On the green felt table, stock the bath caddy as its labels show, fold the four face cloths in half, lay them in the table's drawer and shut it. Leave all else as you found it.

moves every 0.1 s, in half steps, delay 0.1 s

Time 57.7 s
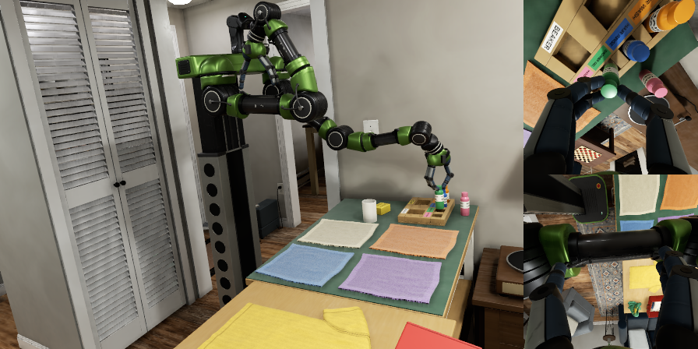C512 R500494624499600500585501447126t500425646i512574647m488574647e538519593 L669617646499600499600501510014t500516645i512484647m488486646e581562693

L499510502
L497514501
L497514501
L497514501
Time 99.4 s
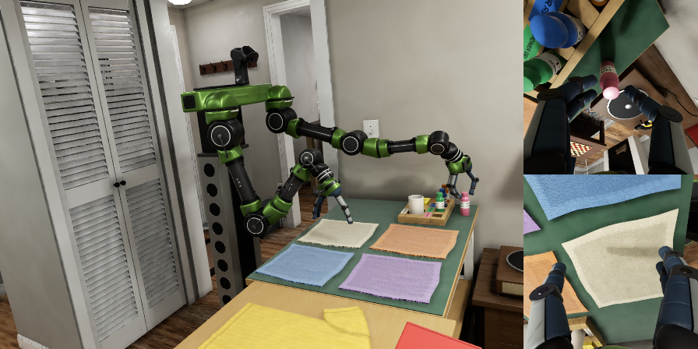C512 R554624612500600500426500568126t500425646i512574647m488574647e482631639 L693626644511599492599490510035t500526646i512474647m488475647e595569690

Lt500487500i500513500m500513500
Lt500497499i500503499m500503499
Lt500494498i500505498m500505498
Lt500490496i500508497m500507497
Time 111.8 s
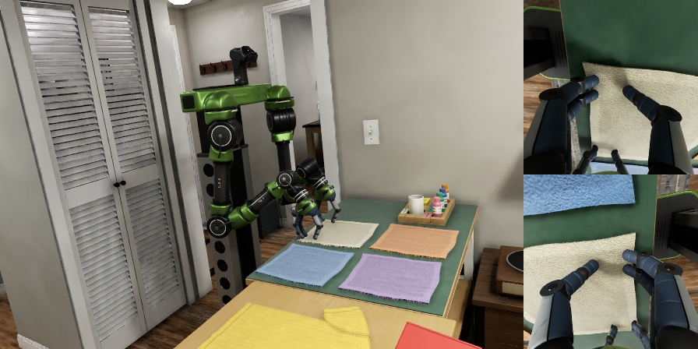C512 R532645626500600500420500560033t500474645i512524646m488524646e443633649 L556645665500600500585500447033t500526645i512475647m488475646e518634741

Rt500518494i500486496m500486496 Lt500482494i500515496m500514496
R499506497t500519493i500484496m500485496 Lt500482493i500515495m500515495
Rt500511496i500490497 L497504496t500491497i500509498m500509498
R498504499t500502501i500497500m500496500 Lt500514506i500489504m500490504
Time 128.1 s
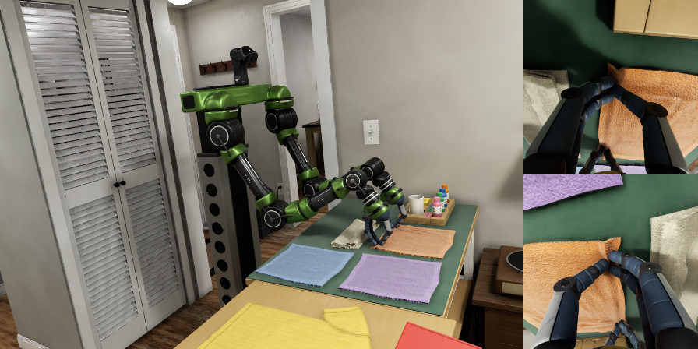C512 R591645592500600500421500562000t500490646i512505647m488504647e501623629 L616645628500600500583500444000t500507644i512497646m488499645e550620699

Rm500484491 L497504501
Rm500485492 L497506501t500483491
hold
Rt500518490
hold
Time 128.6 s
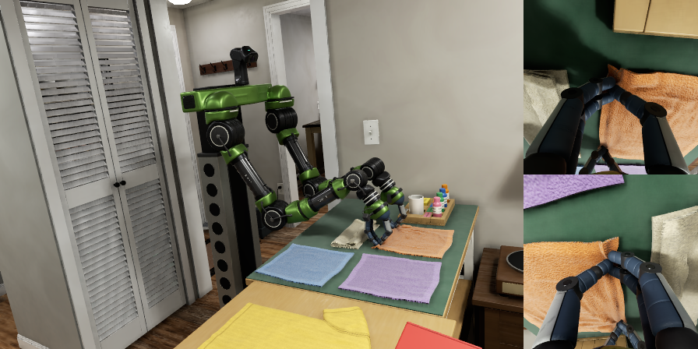C512 R591645593500600500421500562000t500496643i512504647m488502646e501623629 L616645628501600500583500444000t500507643i512498646m488500645e550620699

hold
R495498497500502500500t500515492 L498500499
R496492498 L498492499
R497484496i500485492 L498484499
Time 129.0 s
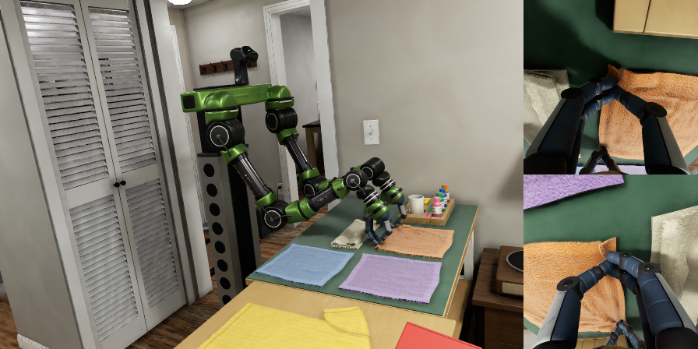C512 R591644592500600500422500562000t500497643i512502646m488501645e501623629 L616644628500600500583500444000t500505643i512500645m488500645e550620699

R500476496 L501478498t500485492i500513493
R503470495 L502472496
R505468494 L504468493
R508468493 L507468490
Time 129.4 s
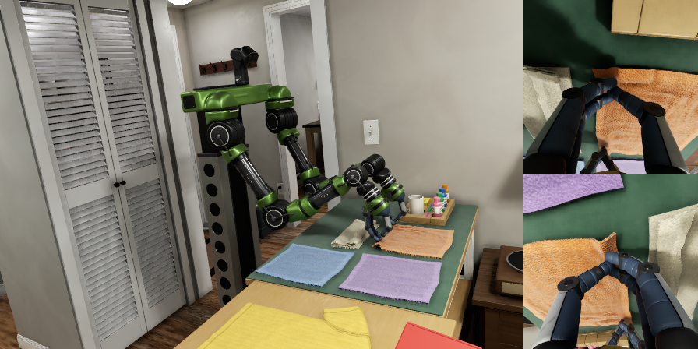C512 R592639592500600500422500562000t500498642i512501646m488501645e504622628 L617639628500600500583500444000t500504642i512500645m488500645e551618698

R512468490 L511466488
R515466488 L514466487
R519468485m500487493 L517466484
R525468482 L522468480
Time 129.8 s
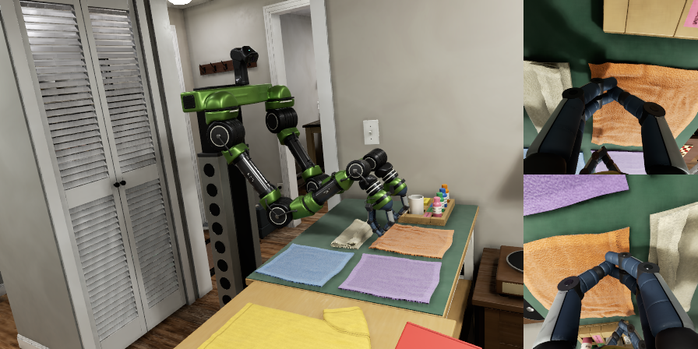C512 R595633590500600500422500562000t500498642i512501646m488501645e508619627 L620633626500600500583500444000t500504642i512500645m488500645e554615694

R527470478 L525470479t500488494i500510495m500510495
R531474475t500512494i500489494m500489494 L530474477t500495497i500505497m500505497
R534478475t500505498i500494497m500494497 L534478475t500501501i500500499m500500501
R536484474t500499500i500499499m500499499 L537484472t500504502i500498501m500498501
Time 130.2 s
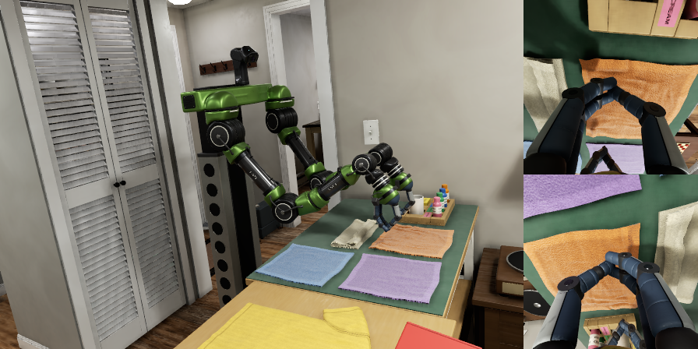C512 R601629586500600500422500562000t500497643i512502646m488502646e514614624 L625629622500600500583500444000t500506643i512498645m488498646e558610690

R538486470t500497501i500501500m500501500 L538486470t500503501
R539492468i500501500m500501500 L538492470
R539498468 L538498470t500501500
R538504470 L540504471
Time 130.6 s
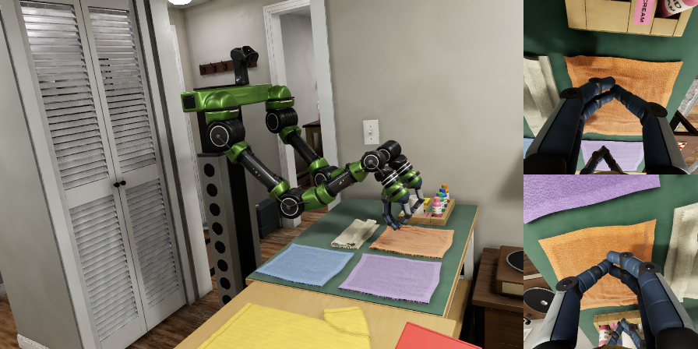C512 R608628581499600500422499562000t500495643i512503646m488503646e519609620 L632628617500600501583500444000t500508644i512497646m488498646e563604686

R540508471 L537508472
R537514472 L537514472t500499500
R536516474499502497500 L534518473i500501499
R533520476m500499500 L531522475m500501500
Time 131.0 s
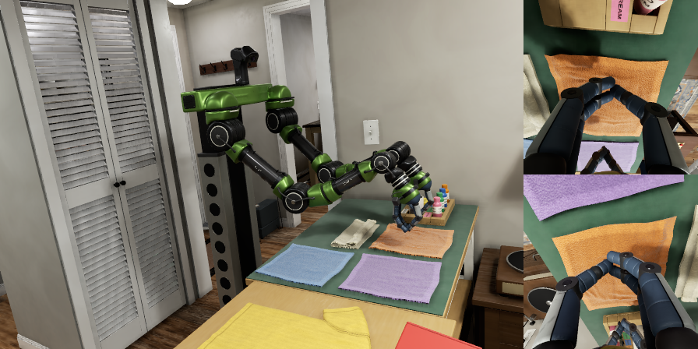C512 R615630576500600500422500563000t500495643i512503646m488503646e524604618 L639630612500600501583500444000t500507644i512498646m488498646e567598683

R530524477 L527524478
R525526479i500499500 L524528481i500501500
R521530482i500499499 L523528482500498500500
R517530484 L519530485
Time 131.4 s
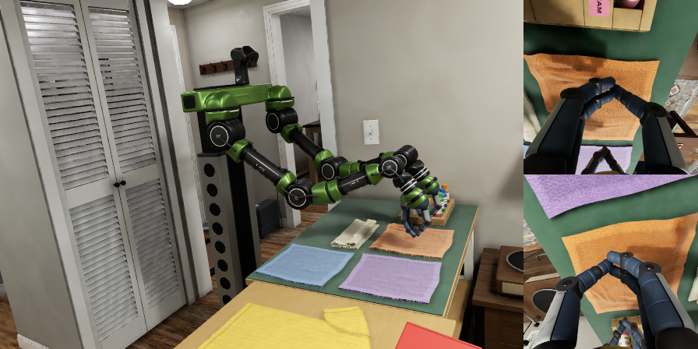C512 R619634573500600500422500563000t500495643i512503646m488503646e527600616 L643634610500600501583500444000t500507644i512498646m488498646e570594680

R514532487i500499499 L514530490
R509530491 L509530491
R505528494 L505530494
R503526495 L503526495
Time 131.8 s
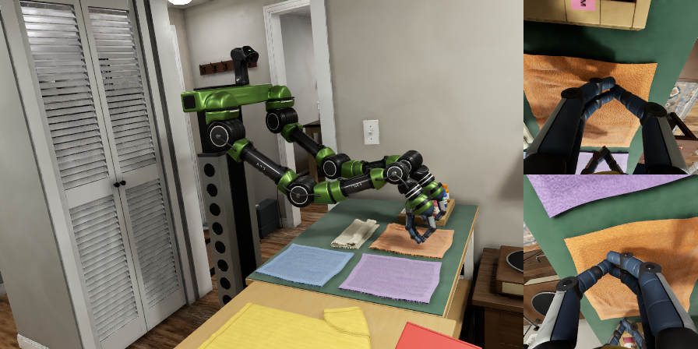C512 R622639572500600500422500563000t500495643i512503646m488503646e528598615 L645639608500600501583501445000t500507644i512498646m488498646e571591679

R500522496t500500501i500498500m500499500 L502522496
R499516497 L499514497
R496508498m500499499
hold
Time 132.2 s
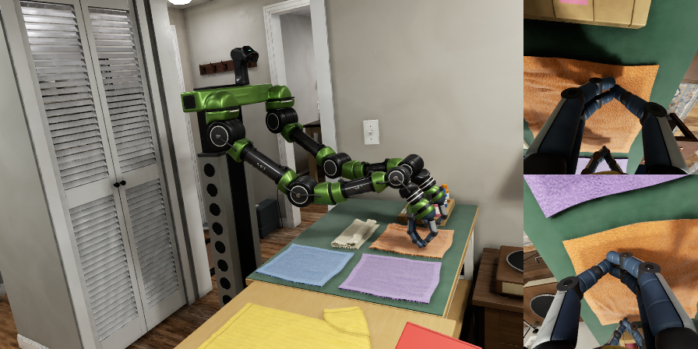C512 R622642571500600500422500563000t500495644i512503647m488503646e528598615 L646642608500600501583500445000t500507644i512498646m488498646e572591679

Rt500501500
hold
hold
hold
hold
R496500500
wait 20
Rt500499500i500499499
hold
hold
R495498502t500498500i500501499m500501500 L495500502t500502501i500498500m500498500
R490496506t500489502i500511501m500511501 L491498504t500510501i500489501m500488501
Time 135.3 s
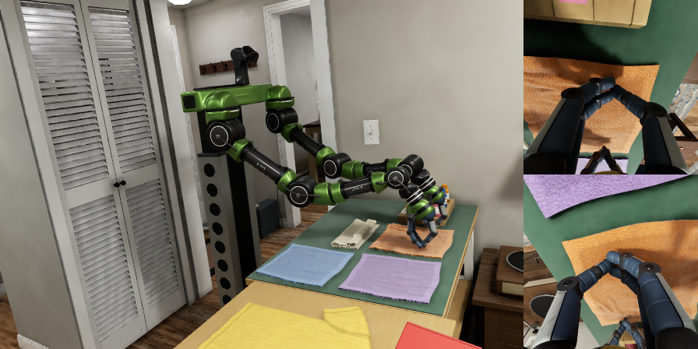C512 R622641571500600500422501563000t500494644i512504646m488504646e528598615 L646642608500600501583500445000t500508644i512497646m488497646e572591679

R485496508t500481502i500520501m500517501 L486496506t500517501i500484500m500484500
R480494512t500481501i500521500m500521500 L482494509t500517501i500479501m500479501
R476496515500498500500 L477496513i500484500m500485500
R476496517 L475496514500502500500
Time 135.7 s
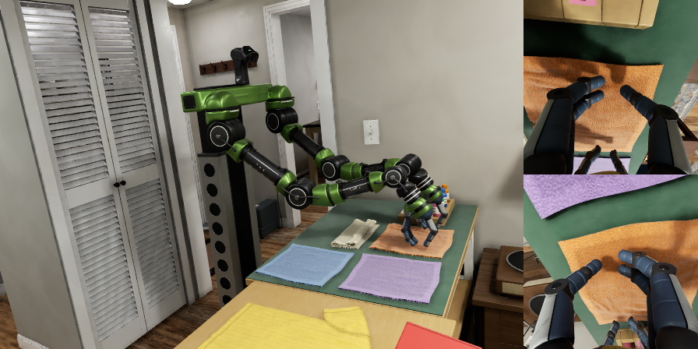C512 R619641573501600500422501563031t500475646i512523646m488523646e526601616 L643641609500600500583500445030t500525646i512478647m488478647e570594681

R473498517502498501500m500503500 L474498516m500496500
R471500516 L471500516
R471504516 L471502516
R473508517 L472506515
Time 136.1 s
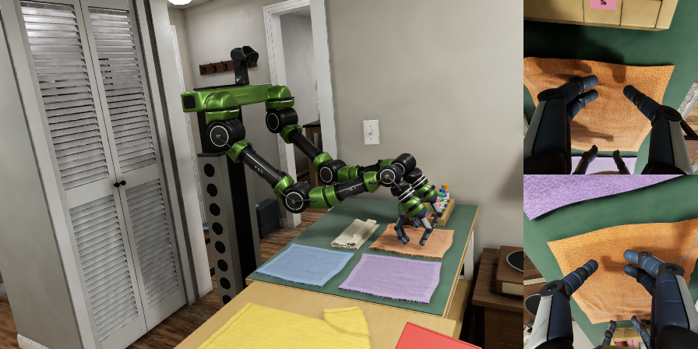C512 R615640576500600500422500562036t500473645i512526646m488526646e522605618 L639641612500600500583500444036t500527646i512474647m488474647e567600684

R474510516 L475510514500500500500
R476514515 L477512513
R481514510 L480514512
R484514510 L485512508
